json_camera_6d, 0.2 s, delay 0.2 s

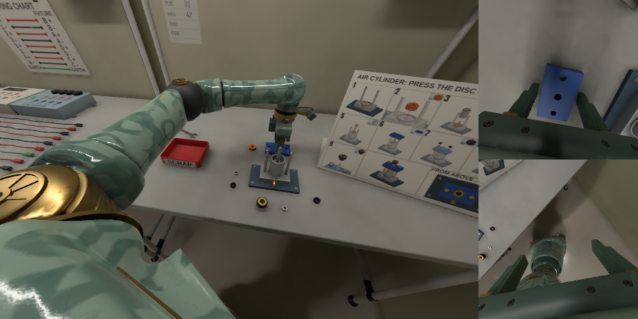R 399 80 108, 0 72 69, 75 46 -48, 110. L 144 -43 596, -1 72 69, -17 68 -71, 66. Base. Head 42 44. Camera 396, 0 -72 -69
{"right": {"position": [0.399, 0.080, 0.108], "rotation": [0.666, -0.514, 0.541, 0.746, 0.461, -0.481], "gripper": 0.110}, "left": {"position": [0.144, -0.043, 0.596], "rotation": [0.985, 0.124, -0.119, -0.172, 0.680, -0.712], "gripper": 0.066}, "base": [0.000, 0.000, 0.000], "head": [0.729, 0.765]}

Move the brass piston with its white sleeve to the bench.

{"right": {"position": [0.399, 0.080, 0.108], "rotation": [0.666, -0.514, 0.541, 0.746, 0.461, -0.481], "gripper": 0.110}, "left": {"position": [0.143, -0.054, 0.579], "rotation": [0.985, 0.124, -0.119, -0.172, 0.680, -0.712], "gripper": 0.066}, "base": [0.000, 0.000, 0.000], "head": [0.728, 0.764]}
